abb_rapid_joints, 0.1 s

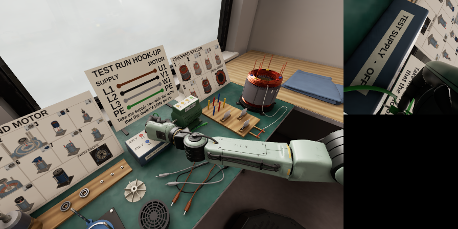R joints -28 9 72 -82 -27 4, 708 165 899, 77 -59 -24, 60 80 -3, 0, tips 22 42 129, 25 66 131, 8 53 80, -13 50 71. Torso joints 751. Camera 272 431 1362, 60 -47 -65, -66 -75 -7
MoveAbsJ [-27.6,8.9,71.6,-82.1,-26.6,3.9], vmax, fine, tool0;
g_MoveTo 0.0;
Set_thumb [22.2,42.0,128.8];
Set_index [24.6,66.0,131.1];
Set_middle [8.2,52.6,79.9];
Set_ring [-13.3,49.7,71.3];
Set_torso [750.8];

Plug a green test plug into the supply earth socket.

MoveAbsJ [-27.5,9.2,70.2,-84.0,-26.3,6.1], vmax, fine, tool0;
g_MoveTo 0.4;
Set_thumb [22.8,45.6,127.2];
Set_index [25.7,62.4,129.6];
Set_middle [8.2,52.8,79.7];
Set_ring [-13.3,50.1,71.0];
